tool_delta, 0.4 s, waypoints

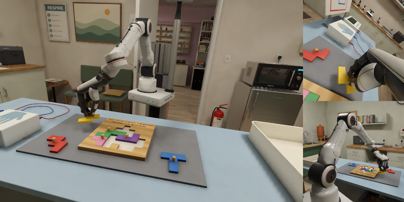R -284 316 698, 0 100 1, -97 0 23, 3, tips 21 54 177, 34 78 179, 9 78 178, -14 58 87, -30 57 79. Base. Camera 404, 2 32 95, 100 -7 0

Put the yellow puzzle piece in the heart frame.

R502413489495497443497t501506499i499495499m500499500r500500499l501500500 B500500500
